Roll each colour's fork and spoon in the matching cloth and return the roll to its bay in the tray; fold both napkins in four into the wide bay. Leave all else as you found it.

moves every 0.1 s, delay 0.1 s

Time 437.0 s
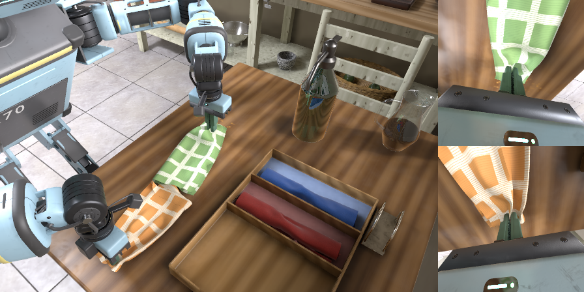C545 R442671333500600499581500441003e369618310 L495665431502600504414500552002e480601504

R501494502499500502500
R502488503498500502500
R503484505497500502500
R505483506496500503500
R505484507496500503500
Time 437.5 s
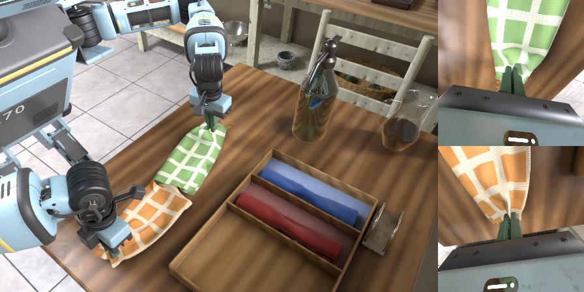C545 R443666335496600495581500441003e372615312 L495665431502600504414500551002e480601504

R506485508496500503500
R507486508496500503500
R507486509495500503500
R507486509495500504500e516484514
R508487510495500504500e517480516
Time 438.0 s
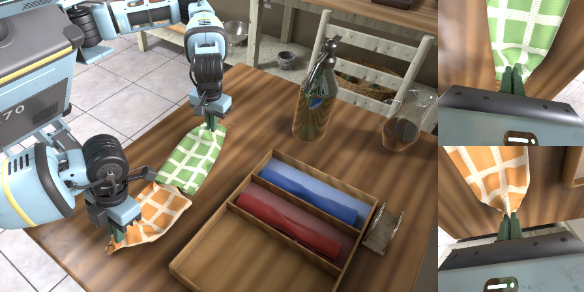C545 R447658340490599487581500441003e380610318 L495665431502600505414500552002e480601504

R508488511495501504500e516482517
R509490511494501504500e516485519
R510491511494500504500e517488521
R509492513494500504500e517491522
R509492513493500504500
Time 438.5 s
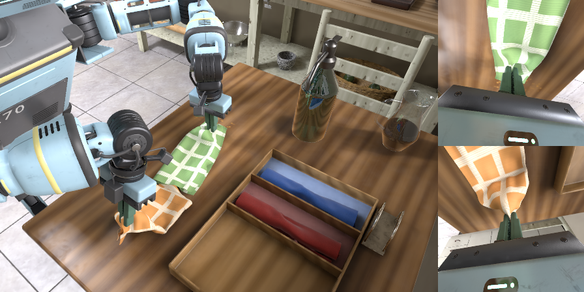C545 R452652346482596477581501441003e389600328 L495665431502600505414500551002e480601504

R510493512493500504500
R510496513494500505500
R510497513494500505500
R509498513494500504500
R508499511495500503500
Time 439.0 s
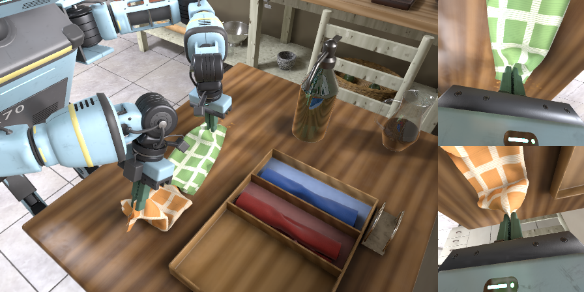C545 R457649353474590465581501441003e398599342 L495665431502600505414500551002e480601504

R507500508496500503500
R505500505497500502500
R502500503
R501500502
hold
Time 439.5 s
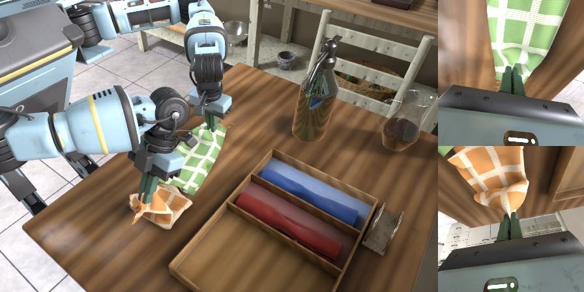C545 R459649356471587460580500441003e403599352 L495665431502600504414500552002e480601504

R500500500
hold
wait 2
R499500499 L499500499 B500501500
R498500499 L498500499 B501502500
R497500498 L497500498 B502504500
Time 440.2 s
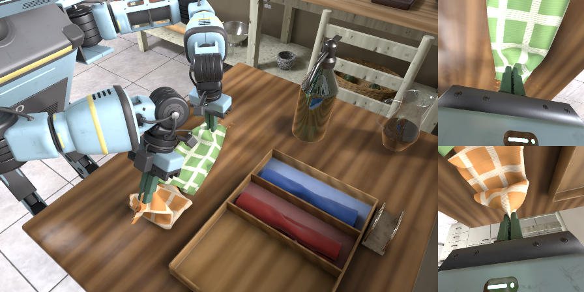C545 R459649356471587461580500441003e403599352 L495665431502600504414500552002e480601504

R496500497 L496501497 B502505500
R494500497 L494501496 B502506500
R492500497 L492500496 B503507500
R492500495500500501500 L492499495 B504509500
R492501494 L491500495 B505510500
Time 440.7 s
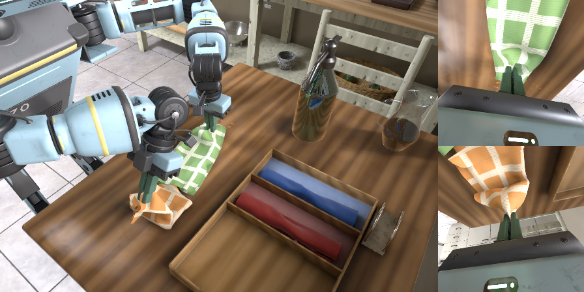C545 R459649356471587460581500441003e404599349 L495665431502600505414500552002e484601504

R490501494 L490501494 B505511500
R488500494 L489500493 B505512500
R487499493 L488499493 B505513500
R487500493 L487500493 B505513500
R487500493 L487501493e501495492 B506514500
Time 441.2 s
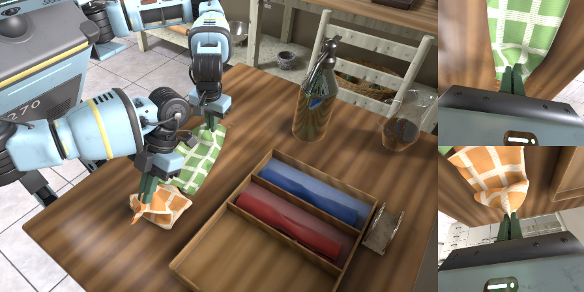C545 R459649356470587460581501441003e406599345 L495665431502600504414500552002e490601505

R487500492 L486500492e502496491 B506514500
R487501492 L486500491e502499491 B506515500
R485501492 L486501492e501500491 B507515499
R486497492 L487498492 B507515499
R487501492 L486501492 B506515500
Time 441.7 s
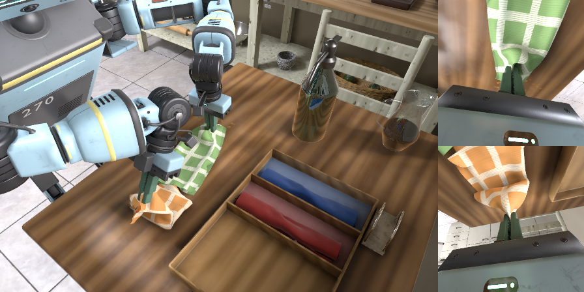C545 R459648356470587460581500441003e408598341 L495664430503600504414500552002e499600504

R486503492 L486502492 B506514500
R487499492 L487499492 B506514500
R487499492 L487500492 B506513500
R488500493 L488500493 B505513500
R489500494 L489500494 B505512500
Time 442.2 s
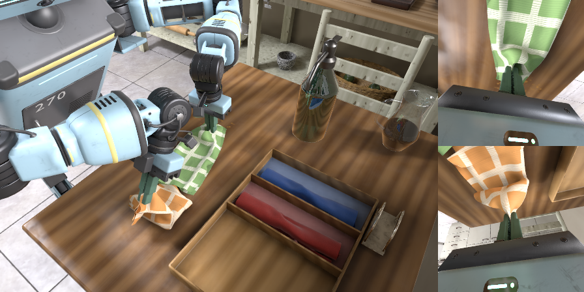C545 R459649356470587460580501441003e409598338 L495665430502600505414499552002e507600503

R490500495 L490499494 B505511500
R491500495 L491500494 B504510500
R492500494 L491500495 B504509500
R493499496 L492500496 B503507500
R494500497 L495500497 B503506500
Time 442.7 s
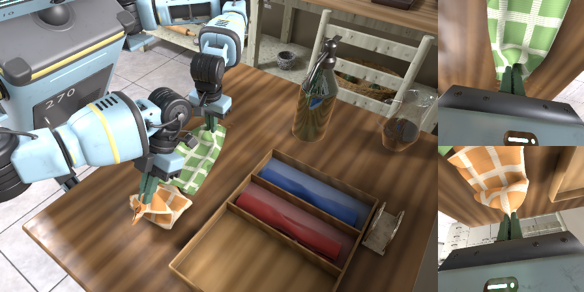C545 R459649356470587460580501441003e410598337 L495665430502600505414500552002e513600502

R495500497 L496500497 B502505500
R497500498 L497500498 B501503500
L498500499 B501502500
hold
hold
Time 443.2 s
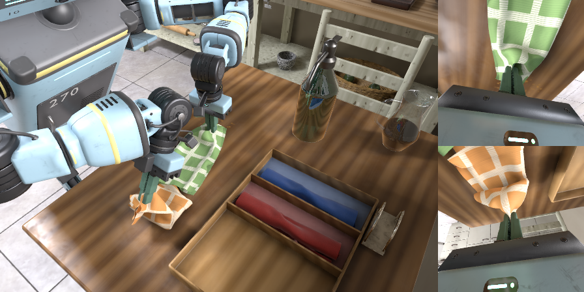C545 R459649356470587460580501441003e411598336 L495665430502600505414499552002e515600501

L500500500
R499500500
hold
hold
R501500501499500501500 L500500500499500500500
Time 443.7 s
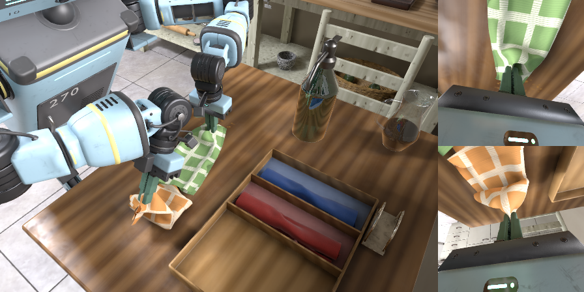C545 R459649356470587460580501441003e411598336 L495665430502600505414499552002e515600501

R502500502498500501500e505495505 L500500500498500501500
R503501504497500502500e507491508 L500500501497500502500
R505501507495500503500e512491513 L500500501495500503500
R507501509493500504500e517489519 L500500500493500504500
R508502510492500506500e519490523 L500500501492500505500
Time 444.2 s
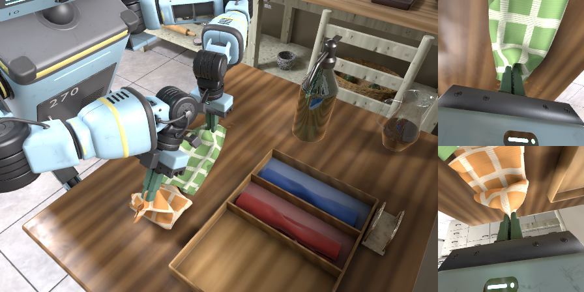C545 R461650358467583455581500441003e414595340 L495665430499600498414500552002e515600505

R509501510491499506500e521491526 L501498501491500505500
R509503511491499506500e519492528 L500499501490500506500
R508506511492500505500e520495529 L499500501491500506500
R508507510493500505500e516499526 L500500500491500505500
R507508509493500505500e516501527 L501499499491500505500
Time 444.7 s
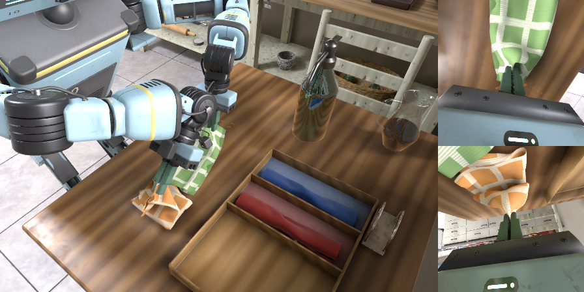C545 R466652364458570442581500441003e425591355 L495664431488598481414500552002e514604516

R506509509493500505500e514503526 L500500501493500505500
R506507508494500504500e512504523 L500499500494500504500
R504507505496500503500e509504518 L500500500495500503500
R503504503497500502500 L500500500496500502500
hold
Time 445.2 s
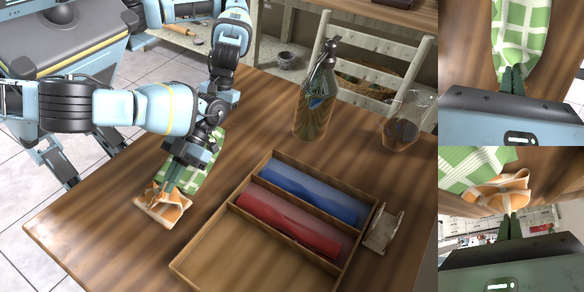C545 R469656368453560435581500441003e432593368 L495664431481593469414500552002e512606524

R500501501 L499500500499500501500
hold
hold
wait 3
R500500500500500500540
R500500500500500500540
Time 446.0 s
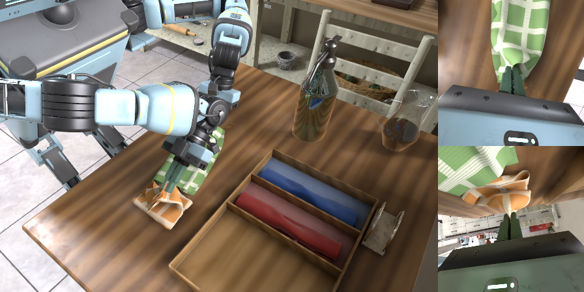C545 R469656368453559435581500441003e433593369 L495664431480593468414499552002e511607525

R500500500500500500540
R500500500500500500540
R500500500500500500527
hold
hold
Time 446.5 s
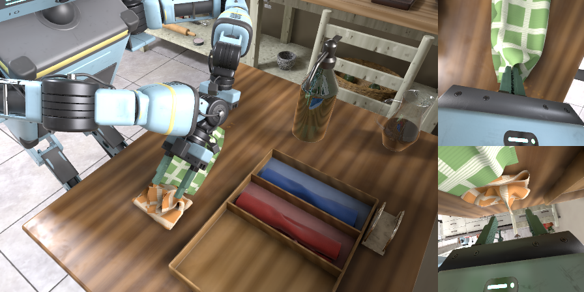C545 R469656368453559435581500441060e433593369 L495664431480593468414500552002e511607525

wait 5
R501498500501500499500
R501495501503500498500e497489499
R501491501506500496500e494481496
R500488501508500494500e491478491
R499487500509500493500
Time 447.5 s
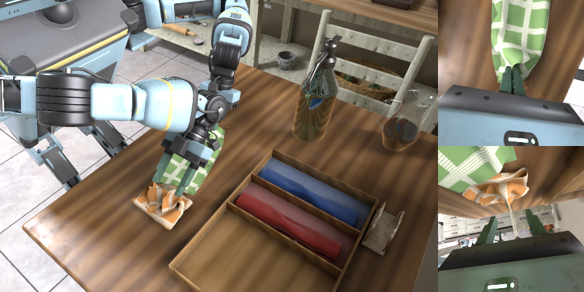C545 R469654369455564438581500441060e432589368 L495664431480593468414500552002e511607525

R499486498510500493500
R497488495511500492500
R496489493512500491500
R496492494511500493500
hold
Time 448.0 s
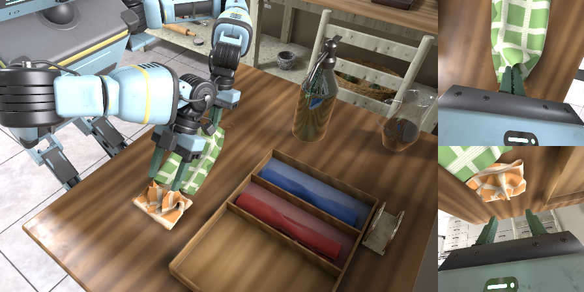C545 R468647367466581452581499441060e423580356 L495664431480593468414500552002e511607525

R499500500
R500501501500500500500 L501500500
hold
hold
R500500499501500499500
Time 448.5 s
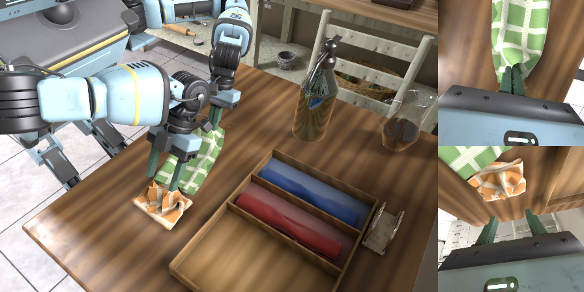C545 R467646366468584456581500441060e420579353 L495664431480593468414499552002e511607525

R499501499504500497496
R499501498506500495500
R498502497509500494492
R498502497511500492500e481499479
R498503496513500491494
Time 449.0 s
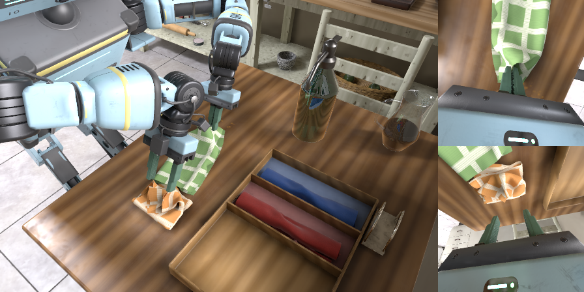C545 R467647366474590464581500441051e416579348 L495664431480593468414500552002e511607525

R498502496514500490500
R498503496514500490495
R498502496514500490500
R498501497514500490494e473508478
R498501497514500489500
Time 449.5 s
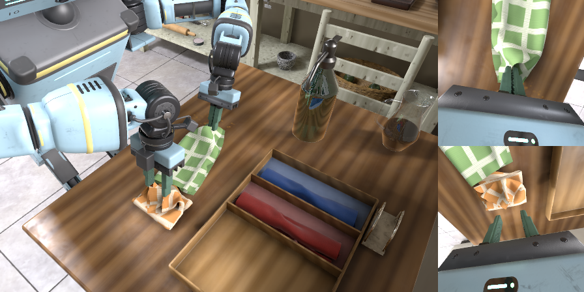C545 R466648363492599489581500441040e403582334 L495664431480593468414500552002e511607525

R498501496514500489495
R498501496514500490500
R499503498515500490500
R500505500515500490500e475517486
R501507502514500490500e479517489
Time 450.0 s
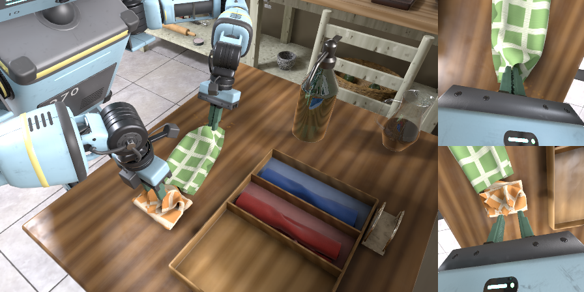C545 R465649362512598516581500441029e387590323 L495664431480593468414500552002e511607525

R503508503514500490500e479521490
R503508504514500490500e480523491
R503508503514500489500e482523493
R503508503513500490500e482522494
R503508504512500491500e486520496
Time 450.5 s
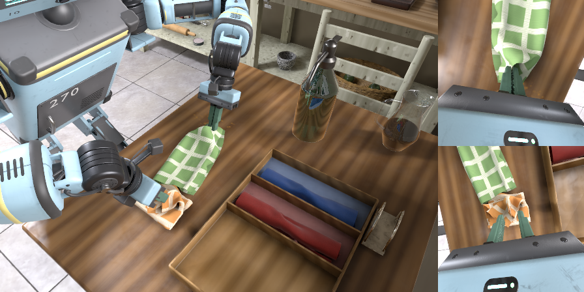C545 R466652363530586542581500441029e376601318 L495664431480593468414500552002e511607525

R504511506509500493500e492517498
R506513508504500497500e504511501
R507514509e508508502
R506512509e508506502
R505509506e505503501
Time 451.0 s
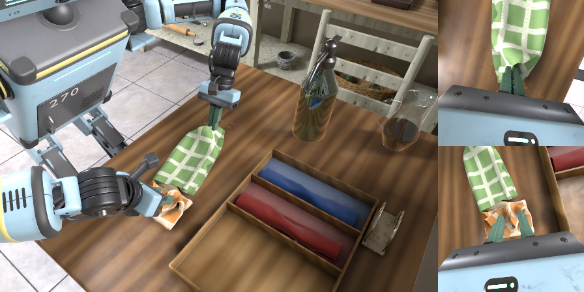C545 R469659367538577552581500441029e374609317 L495664431480593468414500552002e511607525

R503506504e505501501
R502503502e503500501
hold
hold
hold
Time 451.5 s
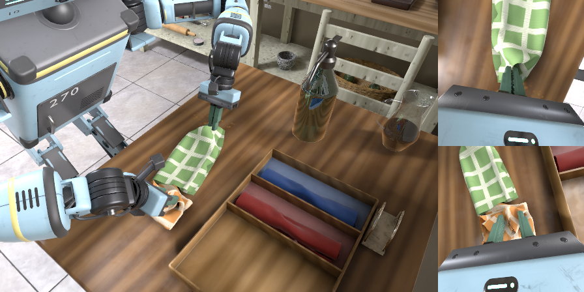C545 R471661369538577552581500441029e376610318 L495664431480593468414500552002e511607525

hold
R500501501500500500491
R501502502500500500481
hold
hold
R500500500
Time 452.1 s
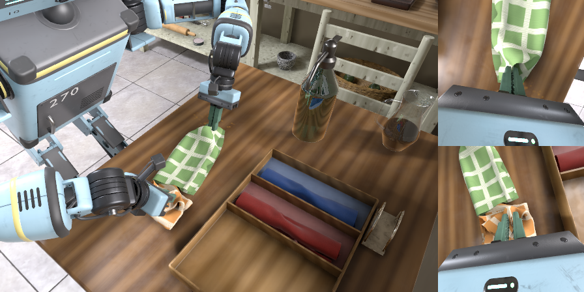C545 R471662369538577552581500441010e377610318 L495664431480593468414499552002e511607525

R500500500500500500495
R500500500500500500495
hold
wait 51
R499499499
R499497498
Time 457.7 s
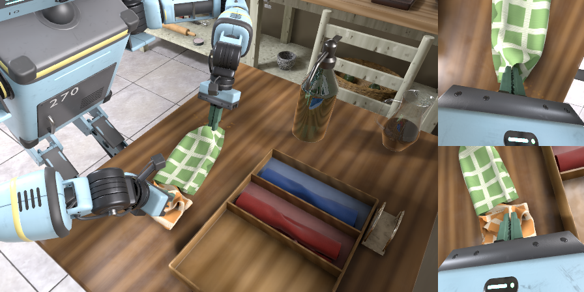C545 R471662369538577552581500441003e377610318 L495664431480593468414500552002e511607525

R497494496498500501500
R496492494497500503500
R494489493496500504500
R494486491495500503500
R492485490495500504500
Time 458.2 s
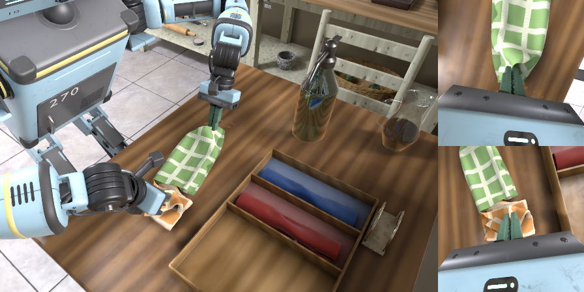C545 R469658367535580549581500441003e376607318 L495664431480593468414499552002e511607525

R492485489494500504500
R491487487493500505500e497483500
R489490486492500506500e499483501
R488490485491500507500e498485501
R488491485491500507500e500486501
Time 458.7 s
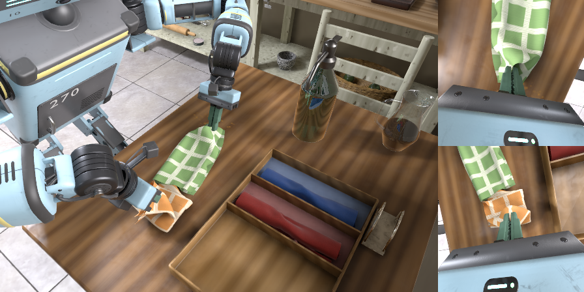C545 R464651360528588538581500441003e374599318 L495664431480593468414499552002e512607525

R489496486490500508500e501487502
R490499487489500508500e505488503
R491503488489500509500e508488504
R493506491488500509500
R499506498487500509500
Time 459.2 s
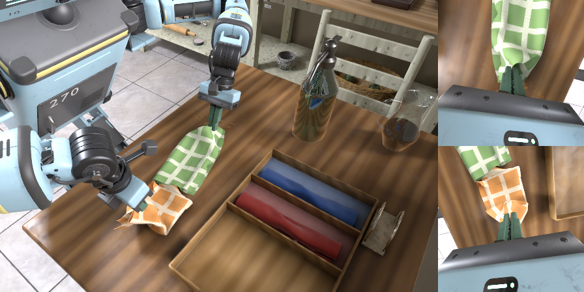C545 R458649353514597520581500441003e376592319 L495664431480593468414499552002e512607525

R503503504487500509500
R505502507488500509500
R506502508488500509500
R506501508487500509500
R506501508487500509500
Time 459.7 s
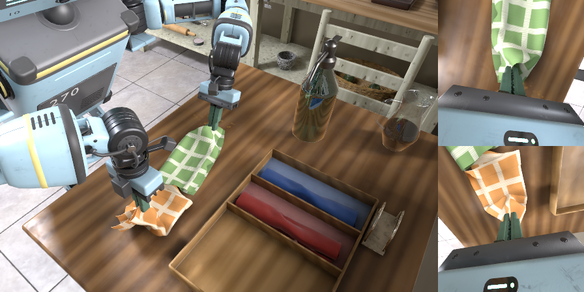C545 R459652354497600496581500441003e391586326 L495664431480593468414500552002e512607525

R507501508488500509500e531490522
R507501509488500509500
R507503510488500509500
R508505511488500509500
R509505511488499509500
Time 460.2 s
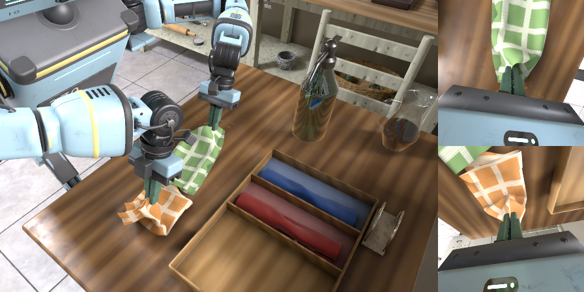C545 R463653359480594473581500441003e408583338 L495664431480593468414500552002e512607525

R508505511488500508500
R507505510490500507500
R506504508493500506500
R504503505495500504500
R502501503497500502500
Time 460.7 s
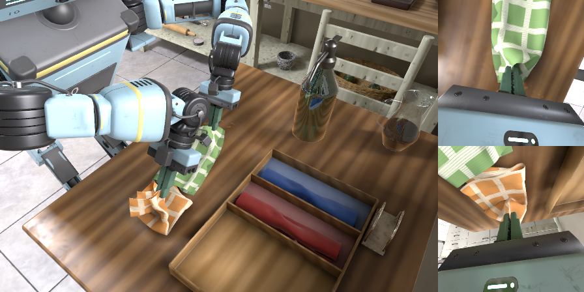C545 R467655365467583455581500441003e422585352 L495664431480593468414499552002e512607525

hold
hold
hold
hold
R501501500
R501501501
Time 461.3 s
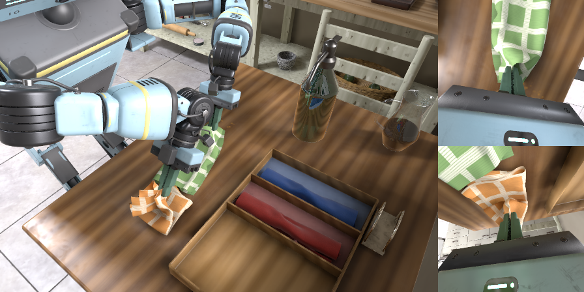C545 R467656365466581453581500441003e423586354 L495664431480593468414500552002e512607525

R502502503499500501500
R503503504
R504504505498500501500
R504504506498500501500e507501511
R505504507498500501500
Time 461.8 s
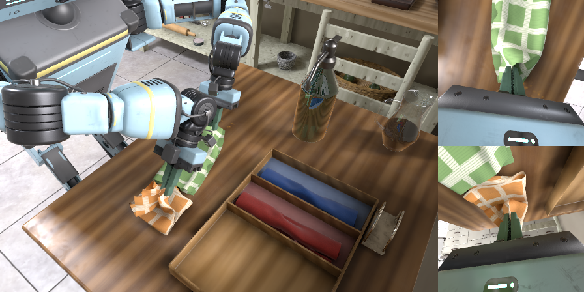C545 R469657367465580452581500441003e426588356 L495664431480593468414499552002e512607525

R506504508498500501500
R505506507
R504507506
R503506504
R503505503
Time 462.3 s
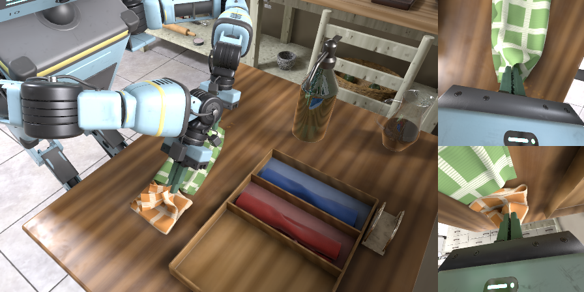C545 R471660371463578449581500441003e429590362 L495664431480593468414499552002e512607525

R502503502
R501502502
hold
hold
hold
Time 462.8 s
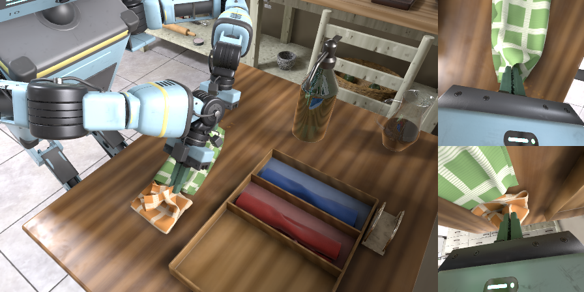C545 R472662372463578450581500441003e430591363 L495664431480593468414500552002e512607525

hold
hold
R500500500500500500540
R500500500500500500540
R500500500500500500540
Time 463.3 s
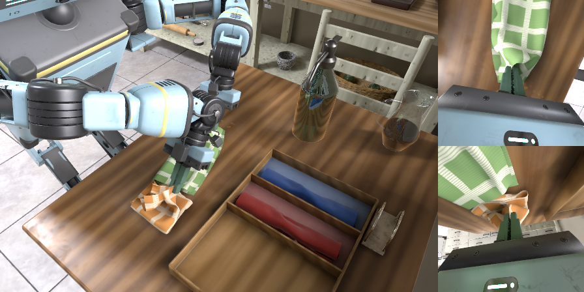C545 R472662372463578450581500441007e430591363 L495664431480593468414500552002e512607525

R500500500500500500539
hold
hold
hold
hold
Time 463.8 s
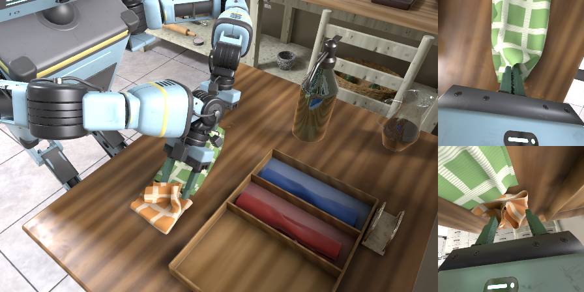C545 R472662372464578450581500441060e430591363 L495664431480593468414500552002e512607525

hold
R501497500501500500500
R501493501502500499500
R501488502504500497500
R501485502506500495500
R500482500508500494500
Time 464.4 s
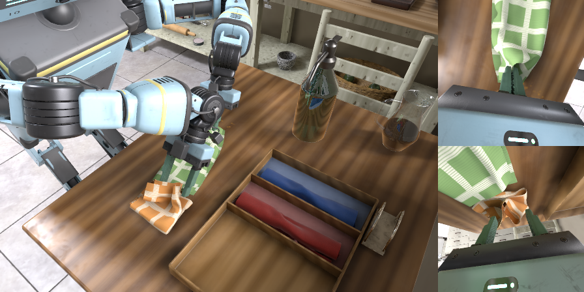C545 R473659372465581452581500441060e429589362 L495664431480593468414499552002e512607525

R499481498510500493500
R496483494512500492500e478485474
R493486491513500491500
R491489489513500491500
R490492487513500491500
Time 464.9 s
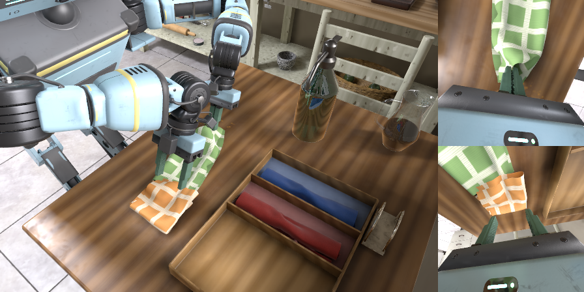C545 R471649370478593469581500441060e418582349 L495664431480593468414500552002e511607525

R492495490509500493500
hold
hold
R501500500500500500500
hold
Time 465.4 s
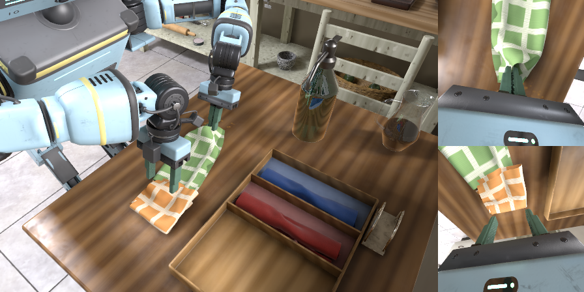C545 R468647367487597482581500441060e409582339 L495664431480593468414499551002e511607525

hold
R499501499501500500500 L500499500501500499500
R497501497502500499496 L499498499
R495500494504500497500 L499496498503500498500
R492500492505500496497 L499495498504499497500
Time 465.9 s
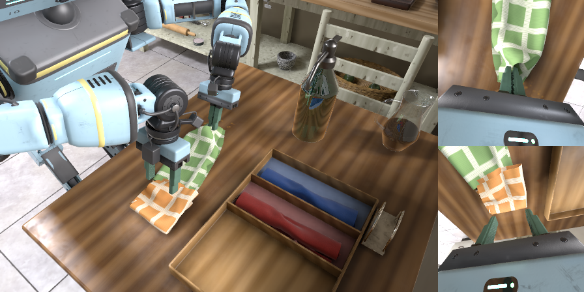C545 R468647366488598483581500441056e407582338 L495664431481593469414500551002e512607525

R490501489507500495500 L498494497506499497500
R488501487508500494495e473504481 L497492496507500496500
R487500486509500494500e469503481 L498491495507500496500
R486500486509500494497 L498491496508499496500
R487500486509500494500 L498490496508499495500
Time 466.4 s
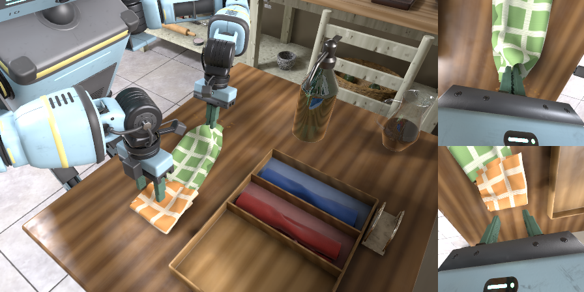C545 R462647359498600497581500441048e394584328 L494660429488597479414500551002e514603516

R487501486509500494500 L497491495508500495500
R486503486508500494500 L496491493509500495500
R486504486507500495500e482508493 L494491491510500494500e499479466
R487504487505500496500e475509492 L494492490510500494500e494457467
R488504489505500496500e477510493 L496493492509500495500e487447468
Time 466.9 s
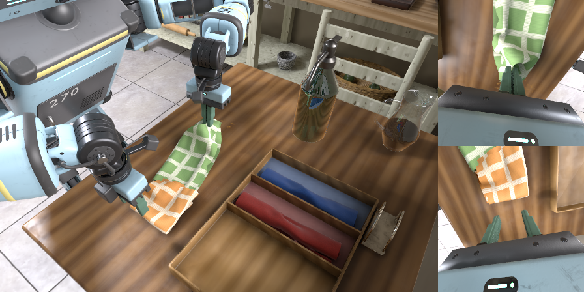C545 R455648352509599513581500441045e377590320 L492655425498600496413500550002e515595502

R489504490505500497500 L497492493508500496500e485455472
R491503491504500497500 L497493494507500496500e486468475
R494502493503500498500 L498495496505500497500e489480480
R496502496502500499500 L498497497503500498500
R498501498501500499500
